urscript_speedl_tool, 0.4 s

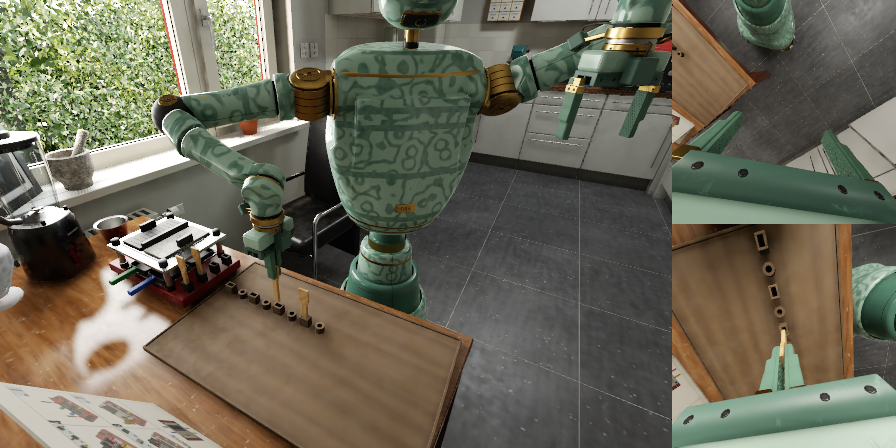R -142 463 601, 0 100 0, 50 0 87, 4. L 444 142 572, 0 100 0, 99 0 11, 110. Base. Camera 595, 0 49 87, 100 0 0

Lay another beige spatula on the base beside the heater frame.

speedl(in_tool([0.131, 0.009, -0.081, 0.00, 0.00, 0.00]), a=5) # right
rq_move(254) # right
speedl(in_tool([0.000, 0.000, 0.000, 0.00, 0.00, 0.00]), a=5) # left
rq_move(0) # left
set_base([0.000, 0.000, 0.000])
